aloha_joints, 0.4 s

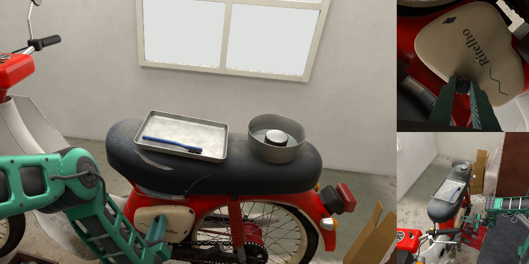R joints 12 115 -28 68 -36 -91 131, 902 -292 332, 99 -4 -9, -3 79 -61, 24. Camera 237 -408 1106, 85 1 -53, 4 -100 6
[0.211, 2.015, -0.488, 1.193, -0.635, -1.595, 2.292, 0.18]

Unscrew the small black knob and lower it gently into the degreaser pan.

[0.188, 1.992, -0.401, 1.240, -0.212, -1.611, 1.749, 0.00]
